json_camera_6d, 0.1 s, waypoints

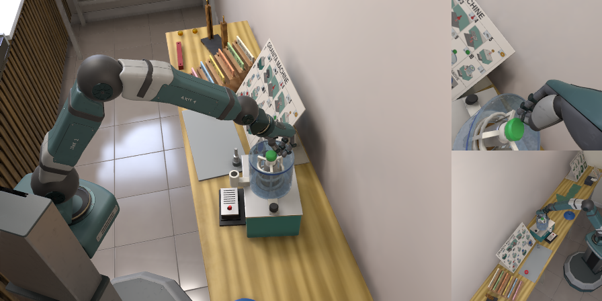R 164 4 1185, 8 72 69, 94 -28 19, 0, tips 14 45 122, 24 51 126, 5 53 126. Base. Camera 1954, -6 -67 -74
{"arm": {"position": [0.164, 0.004, 1.185], "rotation": [-0.332, -0.637, 0.696, 0.940, -0.285, 0.188], "gripper": 0.000, "thumb": [0.014, 0.045, 0.122], "index": [0.024, 0.051, 0.126], "middle": [0.005, 0.053, 0.126]}, "base": [0.000, 0.000, 0.000]}

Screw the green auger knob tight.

{"arm": {"position": [0.164, 0.004, 1.185], "rotation": [-0.336, -0.631, 0.699, 0.938, -0.290, 0.189], "gripper": 0.031, "thumb": [0.016, 0.020, 0.123], "index": [0.026, 0.071, 0.126], "middle": [0.006, 0.072, 0.126]}, "base": [0.000, 0.000, -0.001]}
